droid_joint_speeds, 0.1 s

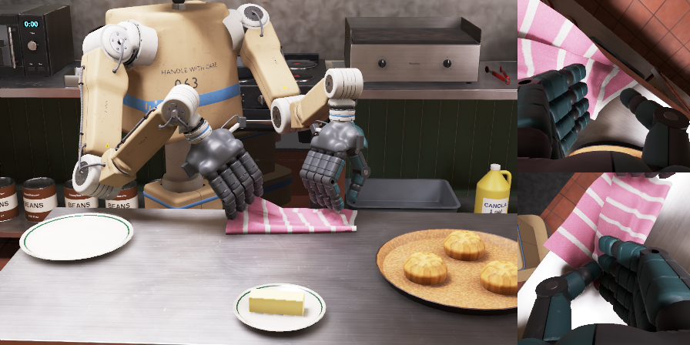R joints 24 27 118 54 -108 42, 516 -191 970, 26 42 -87, 96 -18 20, 0, tips 0 -17 180, 43 3 183, 14 3 183, -14 3 183, -43 3 183. L joints 55 -7 72 7 -115 -76, 634 17 958, 9 -11 -99, 15 98 -9, 50, tips 0 40 180, 43 -36 183, 14 -36 183, -14 -36 183, -43 -36 183. Torso joints 528. Camera 1706 -1188 1592, -70 62 -34, 67 75 -1

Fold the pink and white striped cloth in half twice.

[0.00, 0.00, 0.00, 0.00, 0.00, 0.00, 1.00, 0.000, 0.000, 0.000, 0.000, 0.000, 0.000, 0.000, 0.000, 0.000, 0.000, 0.000, 0.000, 0.000, 0.000, 0.000, 0.01, 0.00, 0.00, -0.01, 0.00, 0.02, 0.68, 0.000, 0.000, 0.000, 0.000, 0.000, 0.000, 0.000, 0.000, 0.000, 0.000, 0.000, 0.000, 0.000, 0.000, 0.000, 0.000]
